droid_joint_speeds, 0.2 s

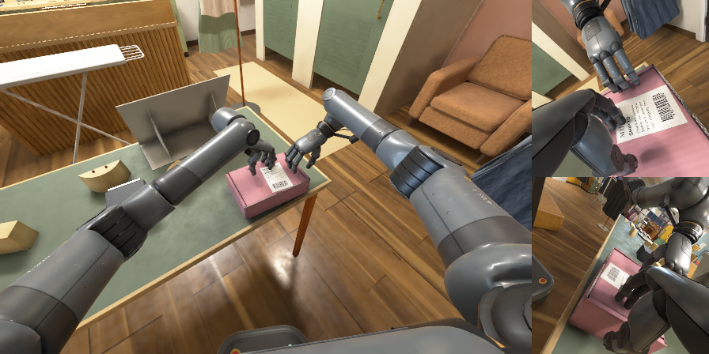R joints 61 37 -47 44 113 -92 -94, 618 -197 83, -8 16 -98, -27 94 18, 46, tips 17 15 124, 26 78 125, 6 76 122, -15 79 121. L joints 52 17 -46 77 55 -70 -6, 617 -54 95, -9 7 -99, -52 85 11, 48, tips 17 -15 123, 26 -79 125, 6 -81 125, -15 -78 121. Torso joints 669. Base. Head -7 49. Camera 120 -9 621, 65 -8 -75, -12 -99 0

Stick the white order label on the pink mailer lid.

[0.00, 0.00, 0.00, 0.01, 0.00, 0.00, 0.01, 0.48, 0.000, 0.000, 0.000, 0.000, 0.000, 0.000, 0.000, 0.011, 0.007, 0.000, 0.000, 0.000, 0.02, 0.00, 0.01, -0.01, 0.01, -0.02, 0.00, 0.43, 0.000, 0.000, 0.000, 0.000, 0.000, 0.000, 0.000, 0.006, -0.004, 0.000, 0.000, 0.000, 0.000, 0.000, 0.000, 0.00, 0.00, 0.00]
